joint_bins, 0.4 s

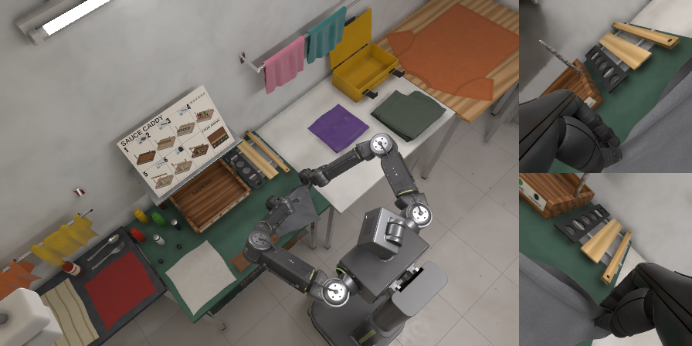R joints 99 30 -124 101 49 -53 93, 566 -106 140, -2 0 -100, 100 1 -2, 0, tips 10 35 104, 15 41 105, 2 40 106, -10 38 103, -23 40 91. L joints 99 23 -126 98 51 -54 97, 565 74 135, -2 0 -100, -100 -1 2, 0, tips 13 -26 104, 18 -37 104, 3 -37 105, -11 -38 103, -23 -40 92. Torso joints 778. Base. Camera -64 469 1821, 43 -23 -87, -63 -77 -10

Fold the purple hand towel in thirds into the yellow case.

112 112 129 84 144 147 104 0 128 128 128 128 128 128 128 128 128 128 128 128 128 128 128 112 115 129 84 143 145 102 0 128 128 128 128 128 128 128 128 128 128 128 128 128 128 128 129 128 128 128
